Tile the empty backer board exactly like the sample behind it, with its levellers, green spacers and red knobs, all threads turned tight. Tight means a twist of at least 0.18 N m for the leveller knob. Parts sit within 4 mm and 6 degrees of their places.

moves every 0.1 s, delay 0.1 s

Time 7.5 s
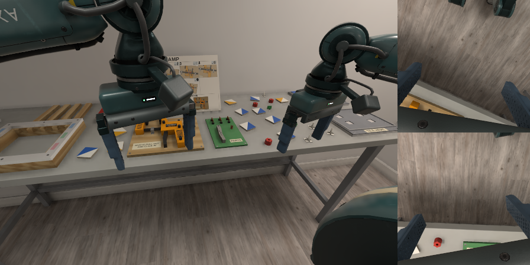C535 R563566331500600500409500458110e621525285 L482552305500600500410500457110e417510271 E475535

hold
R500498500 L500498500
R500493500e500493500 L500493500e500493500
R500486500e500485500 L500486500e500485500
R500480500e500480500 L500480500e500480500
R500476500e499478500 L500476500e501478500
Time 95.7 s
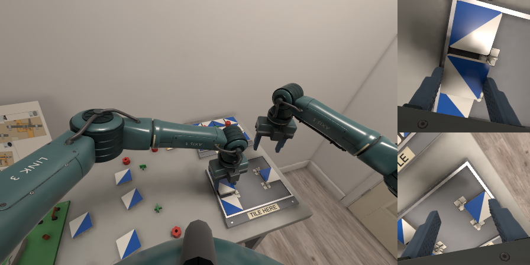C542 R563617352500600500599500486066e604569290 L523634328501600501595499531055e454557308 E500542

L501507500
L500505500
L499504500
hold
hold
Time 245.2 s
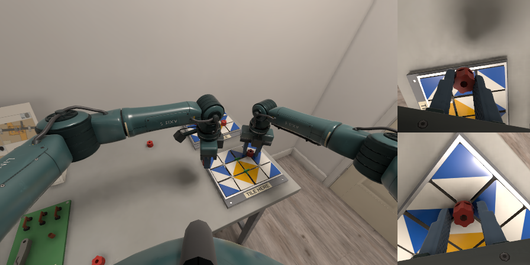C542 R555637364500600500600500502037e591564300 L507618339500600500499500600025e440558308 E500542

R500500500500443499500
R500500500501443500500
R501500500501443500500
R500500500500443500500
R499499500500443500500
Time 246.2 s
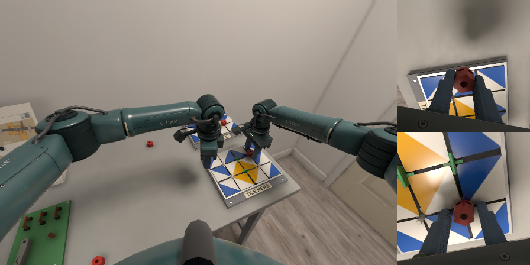C542 R555637364500600500442500581037e591561301 L507618339500600500499500600025e440558308 E500542

R500500500500442500500
R500500500501447500500
R500500500501467500500
hold
hold
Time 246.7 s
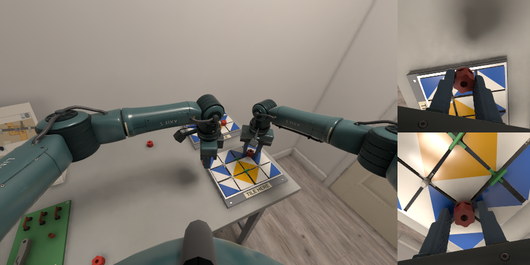C542 R555637364500600500402500521037e591561301 L507618339500600500499500600025e440558308 E500542

hold
R500500500500500500464
hold
hold
hold
hold
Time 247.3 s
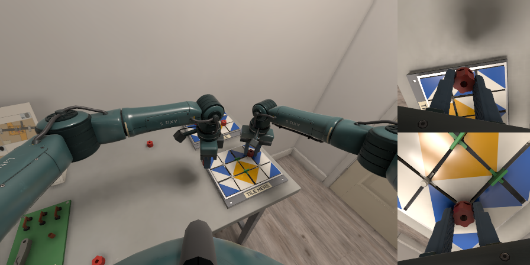C542 R555637364500600501402500521027e591560301 L507618339500600500499500600025e440558308 E500542

hold
R500500500500513500500
R500500500499536500500
R500500500499552500500
R500500500500556500500
R500500500500557500500
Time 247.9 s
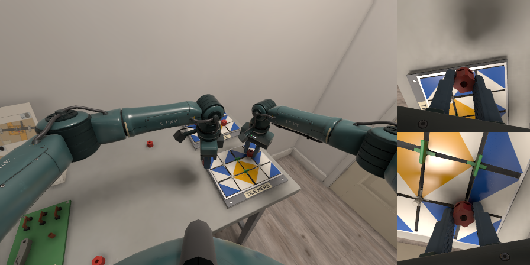C542 R555637364500600500430500571027e591561301 L507618339500600500499500600025e440558308 E500542

R500500500499557501500
R500500500499557501500
R500500500500557500500
R500500500500557500500
R500500500500557500500
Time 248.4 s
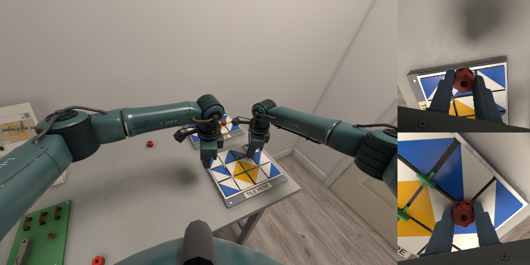C542 R555637364500600500531500595027e591562301 L507618339500600500499500600025e440558308 E500542

R500500500500557501500
R500500500500557501500e501499500
R500500500499557500500
R500500500499557500500
R500500500500556500500
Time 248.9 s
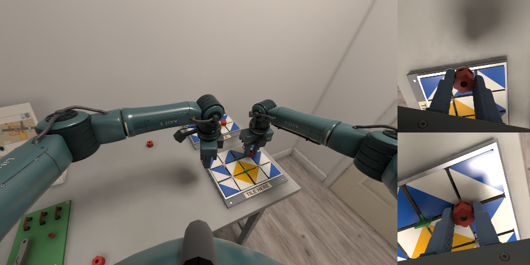C542 R555637364500600500599500517027e591563301 L507618339500600500499500600025e440558308 E500542

R500500500500557500500
R500500500500557501500
R500500500500557501500
R500500500499557500500
R500500500499558500500
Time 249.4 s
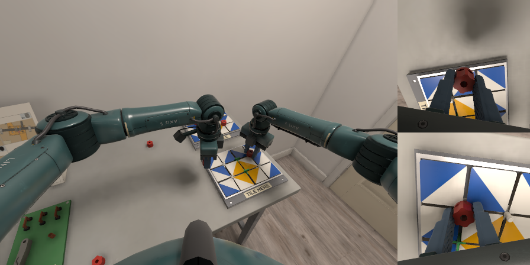C542 R555637364500600500561500420027e591565300 L507618339500600500499500600025e440558308 E500542

R500500500500557500500
R500500500500557500500
R500500500500557501500
R500500501500557501500
R500500501499544500500
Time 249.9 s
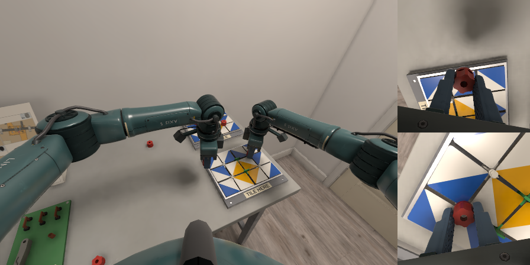C542 R555637364500600500457500410027e591567299 L507618339500600500499500600025e440558308 E500542

R500500500500521500500
hold
hold
R500500500500500500510
R500500501500500500509
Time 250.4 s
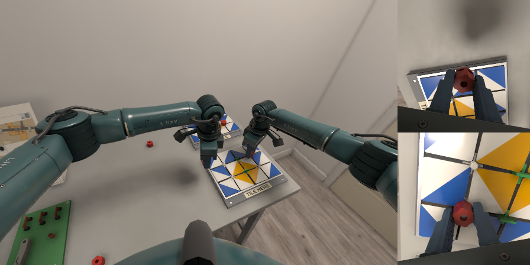C542 R555637364500600500433500426027e590568299 L507618339500600500499500600025e440558308 E500542

hold
R500500500
R500500499500496500500
R500500500500476500500
R500500500500454500500
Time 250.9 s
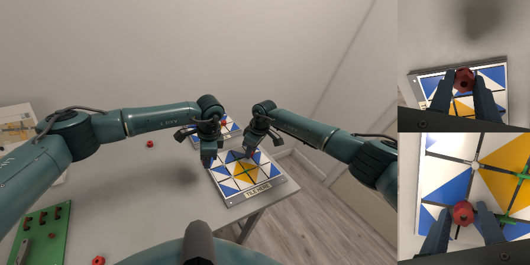C542 R555637364500600500439500421036e590568299 L507618339500600500499500600025e440558308 E500542

R500500500500445499500
R501500500501443499500
R500500500501443500500
R500500500500443500500
R500500500500444500500
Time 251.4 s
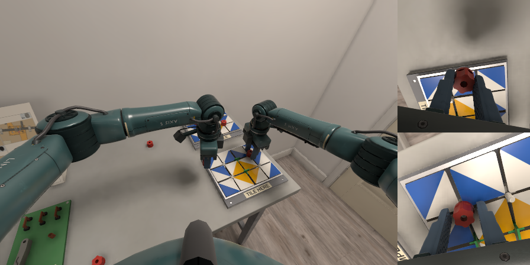C542 R555637364500600500538500408036e591566300 L507618339500600500499500600025e440558308 E500542

R500500500501443500500
R500500500501443500500
R500500500500443499500
R500500500500443499500
R500500500501442500500
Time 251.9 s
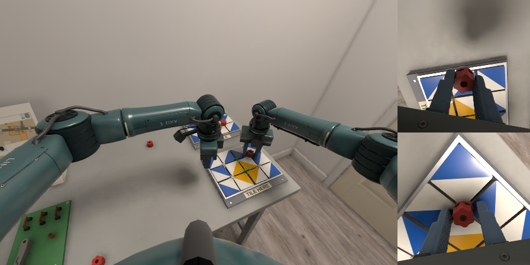C542 R555637364500600500600500491036e591564300 L507618339500600500499500600025e440558308 E500542

R500500500501443500500
R500500500500443500500
R499500500500444500500
R500500500501443500500
R500500500501443500500
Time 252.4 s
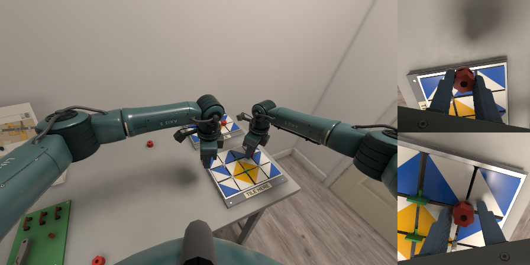C542 R555637364500600500544500590036e591563301 L507618339500600500499500600025e440558308 E500542

R500500500500443499500
R500500500500443499500
R500500500500443500500
R501500500500443500500
R500500500501442500500
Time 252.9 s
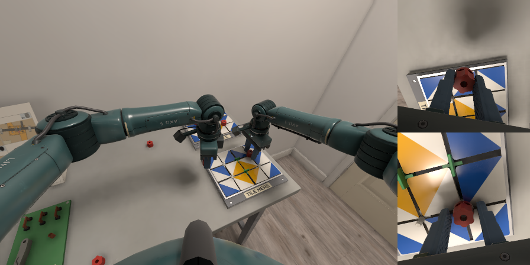C542 R555637364500600500450500587036e591562301 L507618339500600500499500600025e440558308 E500542

R500500500501443500500
R500500500500447500500
R500500500500467500500
hold
hold
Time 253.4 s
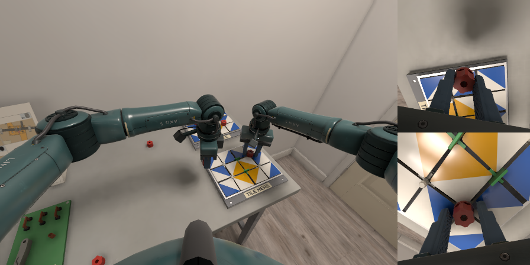C542 R555637364500600500402500521036e591561301 L507618339500600500499500600025e440558308 E500542

hold
R500500500500500500464
hold
hold
hold
R500500500500513500500
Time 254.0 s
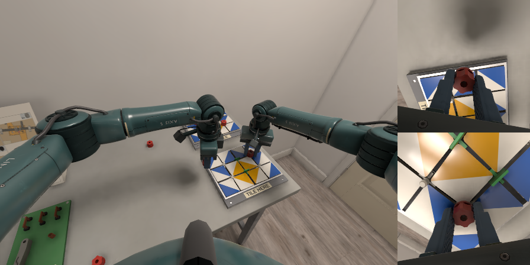C542 R555637364500600500402500521027e591561301 L507618339500600500499500600025e440558308 E500542

R500500500500536500500
R500500500499552500500
R500500500499556500500
R500500500500557500500
R500500500500557500500
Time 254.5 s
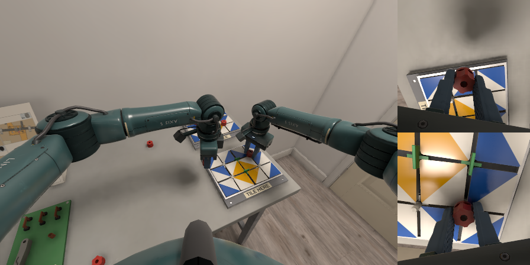C542 R555637364500600500438500579026e591562301 L507618339500600500499500600025e440558308 E500542

R500500500500549501500
R500500500500534501500
R500500500500523500500
R500500500500519500500
R500500500500518500500
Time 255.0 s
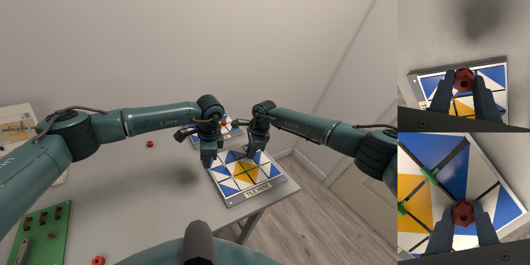C542 R555638364500600500511500599026e591563301 L507618339500600500499500600025e440558308 E500542

R500500500500519500500
R500500500500528500500
R500500500499543501500
R500500500499553501500
R500500500500556500500e500499501
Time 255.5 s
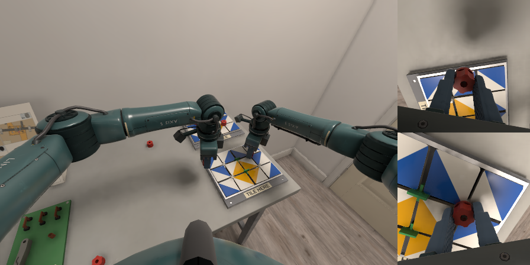C542 R555638364500600500560500580026e591563300 L507618339500600500499500600025e440558308 E500542

R500500500500548500500
R500500500500533500500
R500500500500523500500
R500500500500520500500
R500500500500518500500
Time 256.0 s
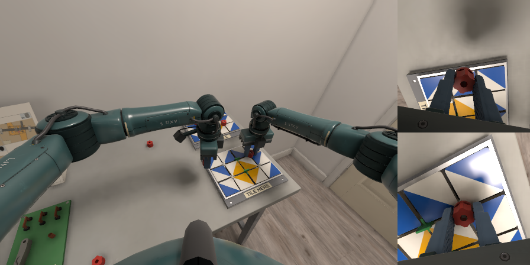C542 R555638364500600500599500514026e591564300 L507618339500600500499500600025e440558308 E500542

R500500500500518500500
R500500500500527500500
R500500500500543500500
R500500500500554501500
R500500500499557501500
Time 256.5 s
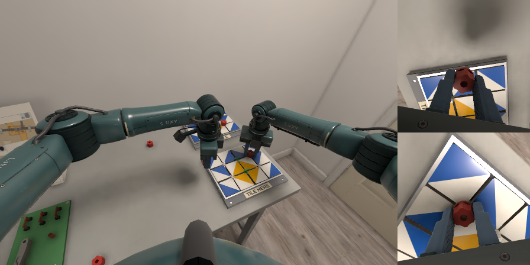C542 R555638364500600500593500462026e591564300 L507618339500600500499500600025e440558308 E500542

R500500500499557500500
R500500500500495500500
hold
hold
hold
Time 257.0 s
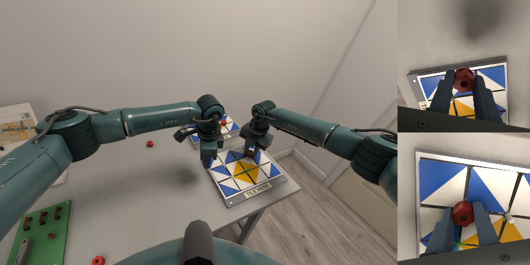C542 R555638364500600500571500430026e590565300 L507618339500600500499500600025e440558308 E500542

hold
R500500500501506500500
R500500501501513500500
R500500500500514500500
R500500500500514500500
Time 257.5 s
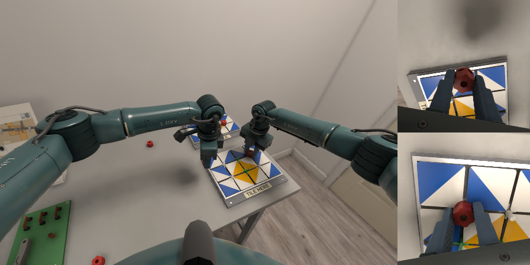C542 R555638364500600500563500422026e591565300 L507618339500600500499500600025e440558308 E500542

R500500500501512501500
R500500500501509501500
R500500500500506500500
hold
hold
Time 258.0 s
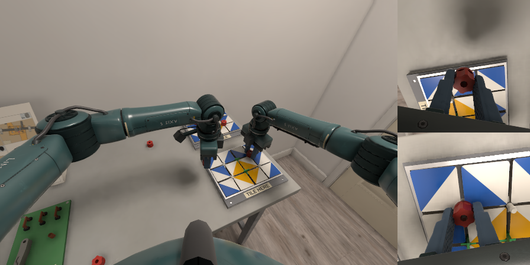C542 R555638364500600500549500413026e591566300 L507618339500600500499500600025e440558308 E500542

R500500500500502500500
R500500500500504500500
R500500500500504500500
R500500500500504500500
R500500500500504500500
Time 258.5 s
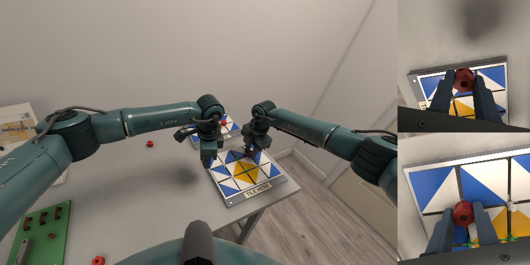C542 R555638364500600500546500411026e591566300 L507618339500600500499500600025e440558308 E500542

R500500500500504500500
hold
hold
R500500500500501501516
hold
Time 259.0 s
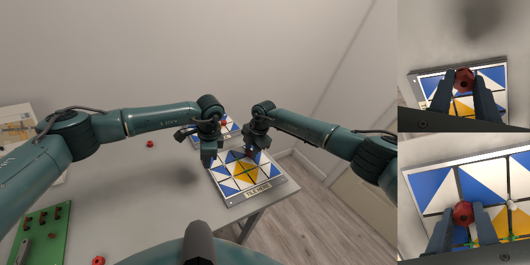C542 R555638364500600500543500410026e591566300 L507618339500600500499500600025e440558308 E500542

hold
hold
L503500500
L520502499
R501497500 L539505498
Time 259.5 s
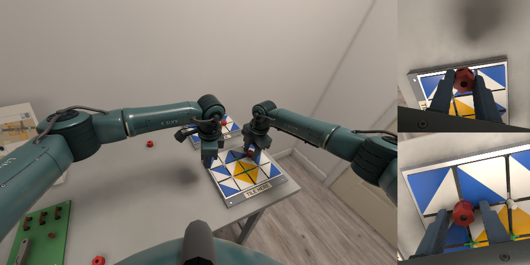C542 R555638364500600500542500409042e591566300 L509618339500600500498500600025e440558308 E500542

R501481500 L550509497
R502463500500498500500 L551513497
R508456501500489499500 L535519498
R517459504500479499500 L516525499
R525474507500469500500 L504520500
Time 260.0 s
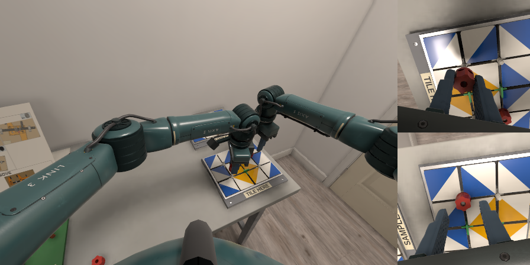C542 R558622364500600501553501415042e594560300 L531625338500600500499500600025e464560305 E500542

R530490508500462500500 L501510500
R534498508500459499500 L500504500
R532500508500459499500
R525500507501467500500
R519500505501476500500
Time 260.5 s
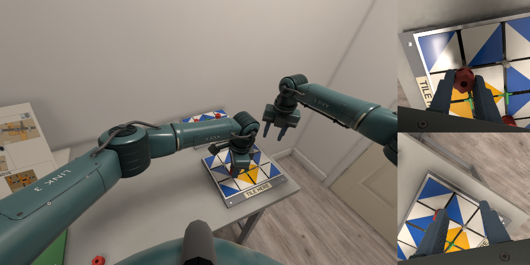C542 R574617369500600500596500470042e599555298 L532630338500600500499500600025e466563304 E500542

R510500503500487500500
hold
hold
hold
L501504501500491500500
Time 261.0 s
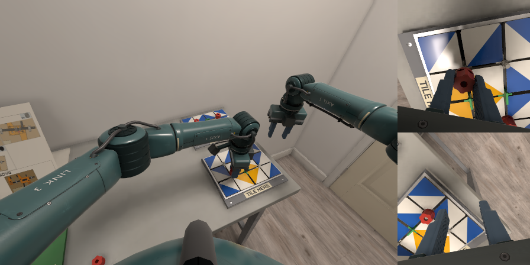C542 R578617370500600500599500487042e600555298 L532630338500600500499500600025e466563304 E500542

L501507502500484500500
L500507501500489500500
L500505501
L500505500
L500505500
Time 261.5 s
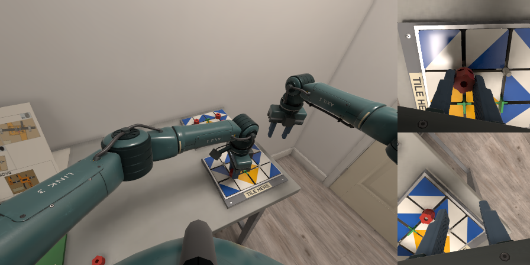C542 R578617370500600501599500486042e600555298 L532632339500600500483500599025e468564303 E500542

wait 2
L500502500
L499499500
L499497500
L500496500
L500497500
